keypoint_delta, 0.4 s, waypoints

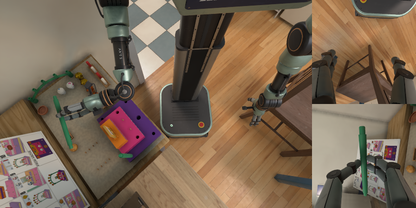R -366 552 141, -93 0 -37, -6 98 18, 11, tips 0 -15 145, 12 14 147, -12 13 147. L 487 967 248, 12 99 4, 0 -4 100, 126, tips 0 75 145, 12 -74 147, -12 -74 147. Base. Camera 1592, -6 95 30, 100 7 0

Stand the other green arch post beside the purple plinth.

R491529539537487445525459450t500506498i500495498m500495498 L500500500 B500500500
